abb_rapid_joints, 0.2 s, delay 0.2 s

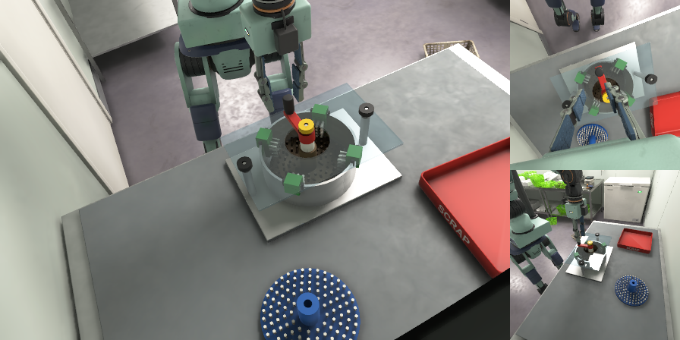R joints -7 18 9 105 -4 58 4, 467 113 1062, -1 -1 -100, -24 97 -1, 46. Torso joints 393. Base. Camera 1020 76 1578, -60 -5 -80, 11 98 -14
MoveAbsJ [-7.4,17.7,8.9,104.8,-3.8,58.5,3.8], vmax, fine, tool0;
g_MoveTo 46.1;
Set_torso [392.5];
Set_base [0.0,0.0,0.0];

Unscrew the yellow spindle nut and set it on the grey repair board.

MoveAbsJ [-10.1,23.4,10.1,99.0,-4.9,58.2,4.6], vmax, fine, tool0;
Set_base [0.0,-0.1,0.0];
